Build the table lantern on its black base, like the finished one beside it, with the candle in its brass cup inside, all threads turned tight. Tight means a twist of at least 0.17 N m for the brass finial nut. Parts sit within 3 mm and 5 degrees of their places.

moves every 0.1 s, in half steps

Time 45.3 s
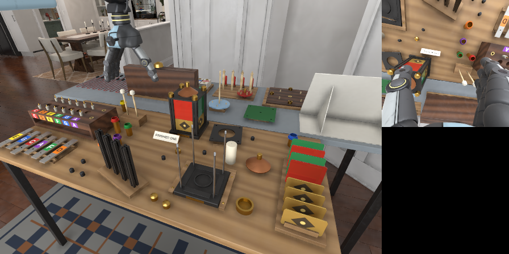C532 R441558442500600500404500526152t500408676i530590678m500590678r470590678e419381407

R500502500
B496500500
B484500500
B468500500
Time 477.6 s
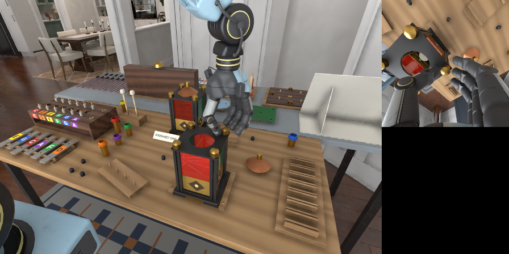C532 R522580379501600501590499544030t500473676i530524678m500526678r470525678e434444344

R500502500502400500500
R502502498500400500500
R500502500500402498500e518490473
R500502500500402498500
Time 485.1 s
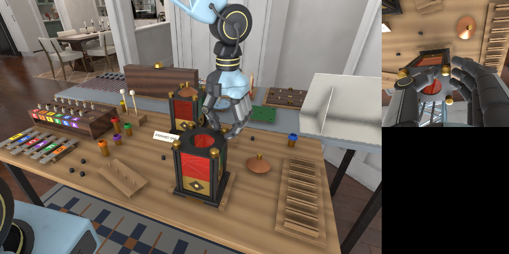C532 R522581380501600499585499448028t500473675i530522677m500525678r470522677e426451357

R500500500500394500500i500502501
R498504500500394498500r500502500
R500502500500396498500r500501500
R502502498502398500500
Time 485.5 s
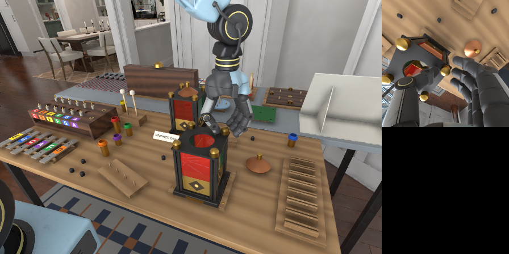C532 R522581380502600500598498518029t500473676i530525678m500525678r470524678e432446347

R500502500500398500500
R500502500500400500500
R498500500500400500500e522488467
R500500500502400500500
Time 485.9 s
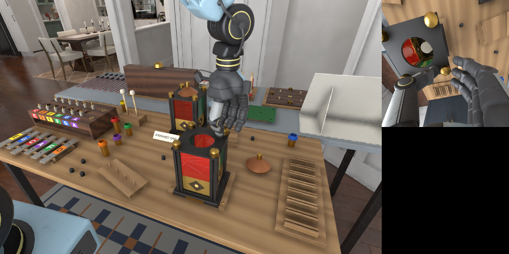C532 R522581380501600501563498578029t500473676i530525678m500525678r470525678e438443339

R500504500500400500500
R502502498500402500500
R500502500500404500500
R500502500502404500500
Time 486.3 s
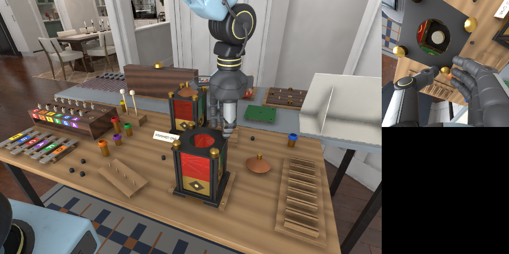C532 R522581380500600502491498600029t500473676i530525678m500525678r470525678e442441334

R500502500502402500500e515494480
R500502500500402500500
R500502500500402498500
R500502500500402498500
